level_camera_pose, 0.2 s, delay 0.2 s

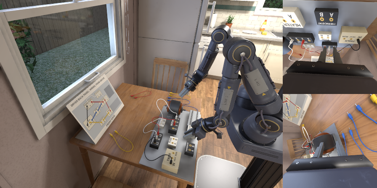R 320 711 1044, -64 72 -27, 48 65 59, 40. L 261 693 625, -55 80 25, -41 0 -91, 22. Base. Camera 837, 1 56 83, 100 -2 0
R580678511436572473548565559040 L565673406445580525459500409022 B500500500

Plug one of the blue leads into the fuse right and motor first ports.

R575682524428568490526540588040
